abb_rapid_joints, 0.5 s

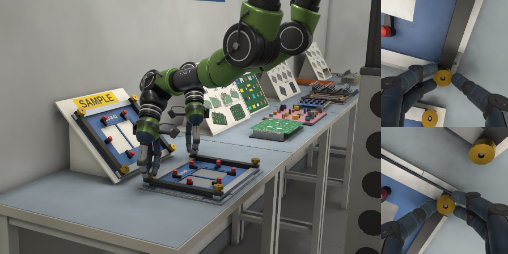R joints -6 10 63 34 -94 57, 461 -116 40, 0 0 -100, 57 -82 0, 20, tips 0 -19 145, 12 17 146, -12 18 147. L joints -18 9 65 -34 -95 -58, 461 163 40, 0 0 -100, -19 98 0, 18, tips 0 18 146, 12 -18 147, -12 -17 147. Torso joints 825. Base. Camera -228 1308 468, 43 -88 -22, -89 -45 3
T_ROB_R: MoveAbsJ [-6.5,10.2,63.2,34.5,-94.0,57.4], vmax, fine, tool0;
T_ROB_R: g_MoveTo 19.9;
T_ROB_R: Set_thumb [0.0,-19.1,145.2];
T_ROB_R: Set_index [11.5,17.3,146.3];
T_ROB_R: Set_middle [-11.5,18.3,146.8];
T_ROB_L: MoveAbsJ [-17.9,8.7,65.1,-34.4,-94.7,-57.7], vmax, fine, tool0;
T_ROB_L: g_MoveTo 18.1;
T_ROB_L: Set_thumb [0.0,17.9,145.7];
T_ROB_L: Set_index [11.5,-17.8,147.1];
T_ROB_L: Set_middle [-11.5,-16.9,146.6];
Set_torso [825.4];
Set_base [0.0,0.0,0.0];

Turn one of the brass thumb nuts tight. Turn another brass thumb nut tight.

T_ROB_R: MoveAbsJ [-5.1,3.5,71.4,41.7,-75.9,82.9], vmax, fine, tool0;
T_ROB_R: g_MoveTo 0.0;
T_ROB_R: Set_thumb [0.0,5.2,134.3];
T_ROB_R: Set_index [11.5,-1.9,138.9];
T_ROB_R: Set_middle [-11.5,0.0,139.7];
T_ROB_L: MoveAbsJ [-19.4,1.7,73.7,-41.3,-75.9,-83.1], vmax, fine, tool0;
T_ROB_L: g_MoveTo 0.0;
T_ROB_L: Set_thumb [0.0,-8.8,131.4];
T_ROB_L: Set_index [11.5,5.7,136.5];
T_ROB_L: Set_middle [-11.5,0.8,138.5];
Set_base [0.0,0.1,0.0];
